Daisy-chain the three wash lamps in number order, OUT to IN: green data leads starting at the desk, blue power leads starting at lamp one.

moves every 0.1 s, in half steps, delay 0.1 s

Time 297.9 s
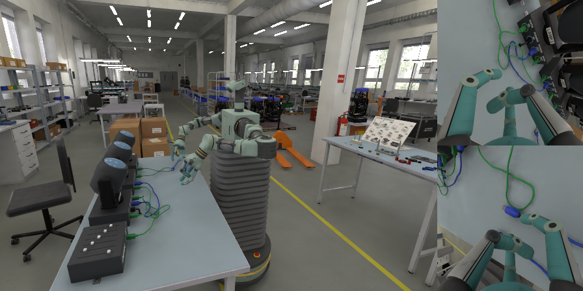C517 R422644644480576439523565573041t500529602i524514647m476514646e458594746 L454620506438576482426436479036t500472602i522488647m479487647e553571484

R493526475
R487540462
R488548456
R488550458
R491542467
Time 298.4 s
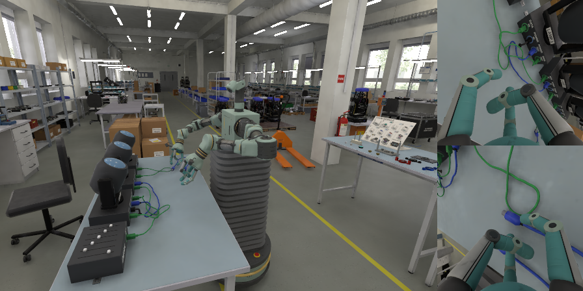C517 R419651637481576438523565573041t500528602i524514647m476514646e454601740 L454620506438577482426436479036t500472602i522488647m479487647e553571484

R496532476
R498518486
hold
hold
hold
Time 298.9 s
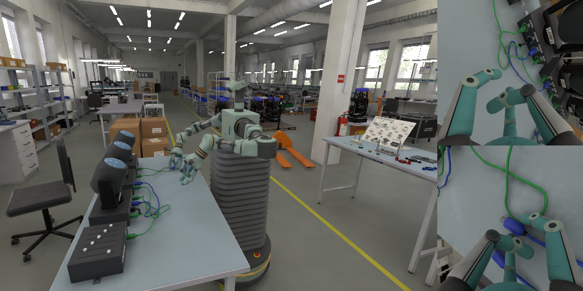C517 R418656634480576439523565573041t500529602i524514647m476514646e453604737 L454620506438576482426436479036t500472602i522488647m479487647e553571484

R501498502
hold
Ri492495500m509495500
Ri489493502m511494502
Ri489493501m511494502
Ri487492499m512493499
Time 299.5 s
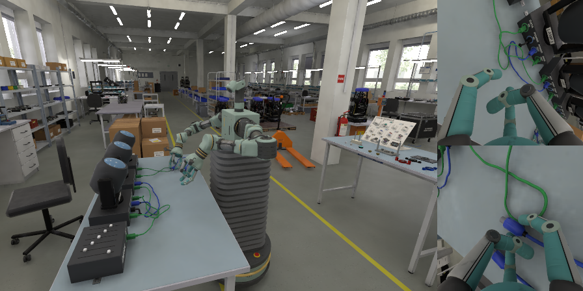C517 R418656634480576439523564573030t500529602i518510649m482510649e452604737 L454620506438576482426436479036t500472602i522488647m479487647e553571484

Ri485492497m515492498
Ri483493496m517493496
Ri481495494m518495495
Ri481497494m518498494
R502498501
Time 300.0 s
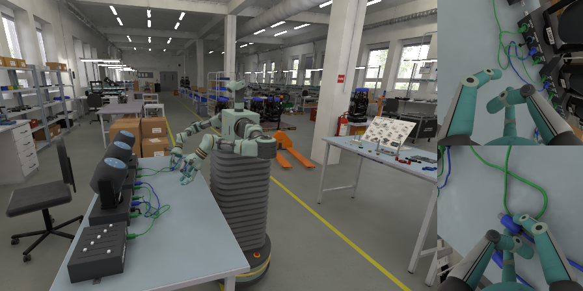C517 R418656634480576439523564573026t500528602i516505651m483504652e453604737 L454620506438576482426436479036t500472602i522488647m479487647e553571484

hold
hold
hold
hold
R502480501
